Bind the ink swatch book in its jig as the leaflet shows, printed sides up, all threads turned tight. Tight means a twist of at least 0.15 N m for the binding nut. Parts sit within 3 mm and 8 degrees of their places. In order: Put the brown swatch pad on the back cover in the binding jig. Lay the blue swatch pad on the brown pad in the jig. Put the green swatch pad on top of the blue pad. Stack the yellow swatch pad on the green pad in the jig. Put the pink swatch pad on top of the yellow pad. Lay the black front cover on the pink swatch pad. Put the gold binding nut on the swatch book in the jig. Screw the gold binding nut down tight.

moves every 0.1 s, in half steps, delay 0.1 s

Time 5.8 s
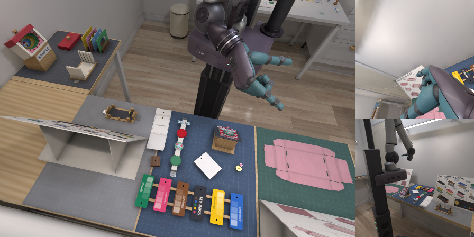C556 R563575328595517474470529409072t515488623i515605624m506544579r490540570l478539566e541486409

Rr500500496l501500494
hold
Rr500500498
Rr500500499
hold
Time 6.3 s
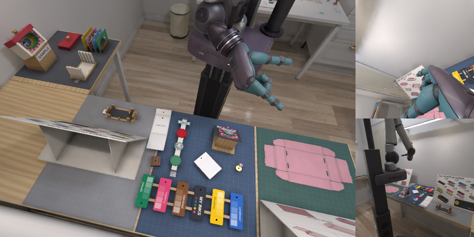C556 R563575328595517474470529409072t515488623i515605624m506544575r490540567l479539560e541486409

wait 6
R494504489498500507500t500504501i500492501
R489512472496502514500t500512502i500483502
R480522445494502527500t500511501i500484501
R475532422491502537500t500513500i500487500
R473540404490502547500t500510500i500490500
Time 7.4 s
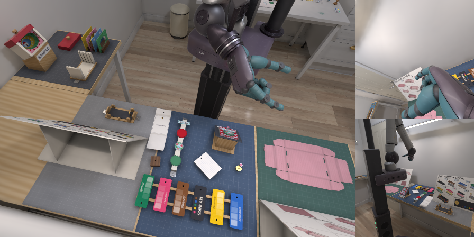C556 R561578323593525473467524409053t515499625i515589625m506544575r490540567l479539560e538487405

R473546391489502552500t500512500i500494500
R478552387490500554500t500504500i500496500m500500499
R483558390491498551500t500515499i501485498m500500497r500500498l500500498
R491564394493494551500t500503500i500499500m500500499r500500499l499500500
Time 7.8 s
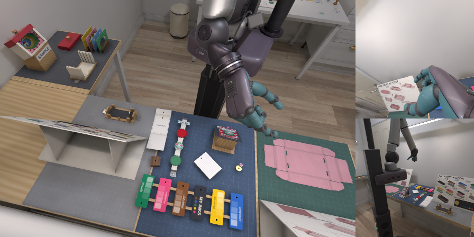C556 R557587305582549471463509408038t515509625i515581625m506544574r490540567l479539560e531490393

R499572399493492549500t500510499i500492499l500500499
R505580406494490546500t500497500i499507501m500500502l500500501
R512588412493486544500m500500501
R514596420490484541500
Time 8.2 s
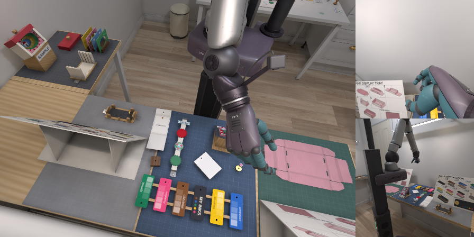C556 R556600288568568473467496406029t515516624i515576625m506544574r490540566l479539559e528497376

R515604428488482540500
R511610438483482537500i500501500
R504614446478480536500e540584388
R490616457474482536500
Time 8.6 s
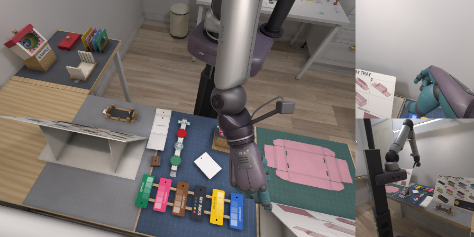C556 R558615276556579475478485404034t515513624i515580625m506544574r490540566l479539559e530505362

R474614466468482538500
R459608477464484539500
R444602491461484542500
R434594502460484544500
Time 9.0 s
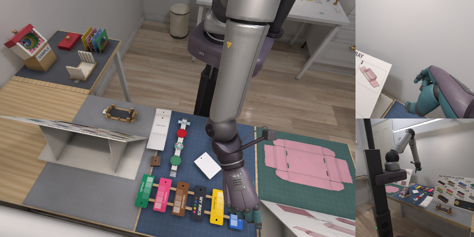C556 R553636269541584465495464407034t515513624i515581625m506544574r490540566l479539559e535524342

R426586513458480547500
R424576524462476550500
R423570535464470551500
R429566546468464552500e490584468
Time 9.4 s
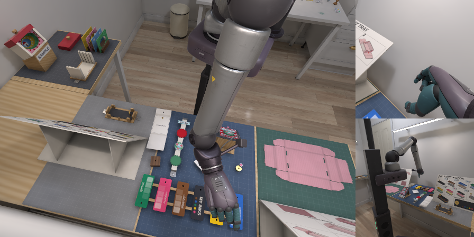C556 R541650270523583450518446418034t515513624i515581625m506544574r490540566l479539559e534540334

R434562551475458552500
R444560556483452552500
R449558556491446551500
R451556558499444551500
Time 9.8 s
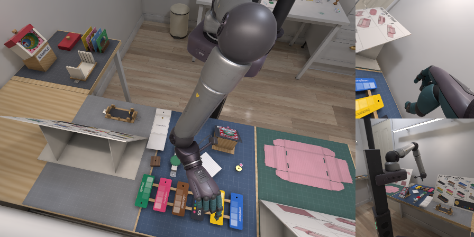C556 R530661277511581442553446435034t515513624i515581625m506544574r490540566l479539559e533551330

R453554555505442549500
R450550554511444549500
R449546552516444550500
R448538546517448547500
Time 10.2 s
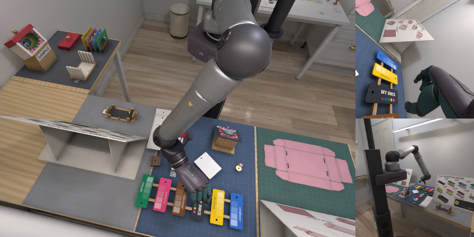C556 R523669285507584447581464453034t515513624i515581625m506544574r490540566l479539559e534556329

R447530538516454543500
R455522529514464536500
R465514522511476528500e528516495
R479506513507486517500
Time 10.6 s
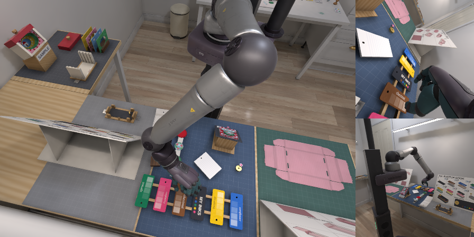C556 R513675292497590456597492477034t515513624i515581625m506544574r490540566l479539559e539560327

hold
hold
hold
hold
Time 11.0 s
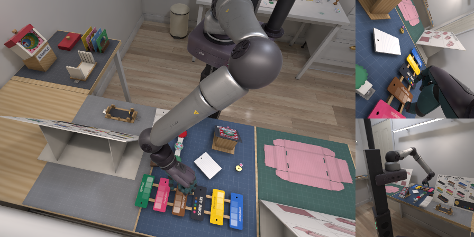C556 R511676293495591458598497481034t515513624i515581625m506544574r490540566l479539559e541561327

hold
hold
R499498504
hold
hold
R499498504
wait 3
R501520497
R504542494
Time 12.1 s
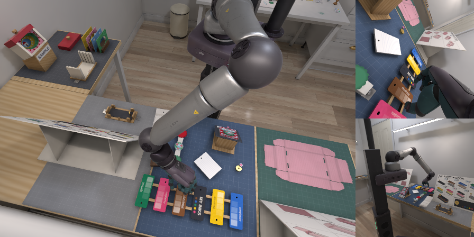C556 R511677294494591458598497481034t515513624i515581625m506544574r490540566l479539559e541561327

R506554492
R504550494
R503542497
R500536500
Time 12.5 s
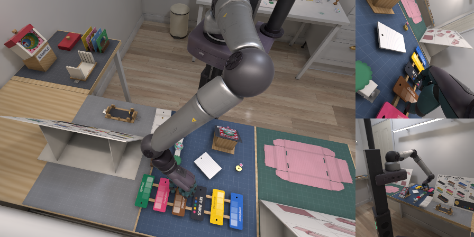C556 R512685292495591458598497481034t515513624i515581625m506544574r490540566l479539559e539568327

R501526502
R499518503
hold
hold
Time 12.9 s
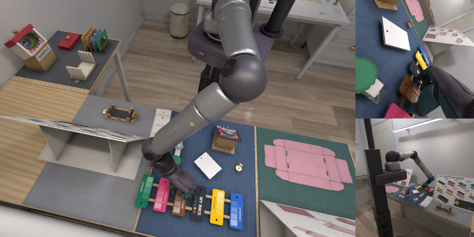C556 R512689292495591458598497481034t515513624i515581625m506544574r490540566l479539559e538571327

R501500502
Rt500505500i500495500
hold
Rt500505500i500495500
Rt500504500i500495500
